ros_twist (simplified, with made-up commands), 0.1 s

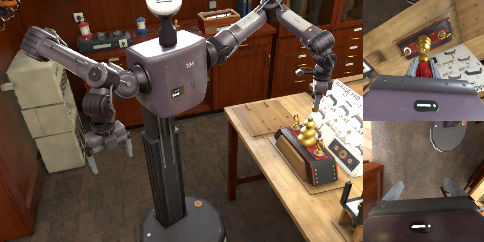R 284 -394 408, 0 0 -100, 0 100 0, 110. L 422 478 313, 0 0 -100, -60 80 0, 28. Base. Camera 1049 -622 1061, -69 45 -57, 59 81 -7

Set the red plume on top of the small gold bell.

right_twist: {linear: {x: 0.000, y: 0.000, z: 0.000}, angular: {x: 0.00, y: 0.00, z: 0.00}}
right_gripper: {position: 0.110}
left_twist: {linear: {x: -0.024, y: -0.020, z: -0.022}, angular: {x: 0.00, y: 0.00, z: 0.00}}
left_gripper: {position: 0.000}
cmd_vel: {linear: {x: 0.000, y: 0.000}, angular: {z: 0.00}}
